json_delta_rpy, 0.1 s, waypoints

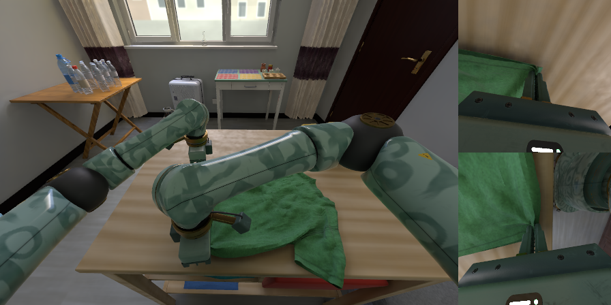R 373 59 35, 0 -1 -100, -99 -11 0, 4. L 625 99 33, 0 0 -100, 99 13 0, 4. Base. Head 0 39. Camera 237 0 424, 78 0 -63, 0 -100 0

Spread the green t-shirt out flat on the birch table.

{"right": {"position": {"x": 2.0, "y": 15.9, "z": 0.4}, "rotation": {"roll": 0.1, "pitch": 0.1, "yaw": -0.4}}, "left": {"position": {"x": 3.5, "y": 4.9, "z": 0.2}, "rotation": {"roll": -0.1, "pitch": -0.2, "yaw": -2.3}}, "head": {"pan": 0.0, "tilt": -0.9}}
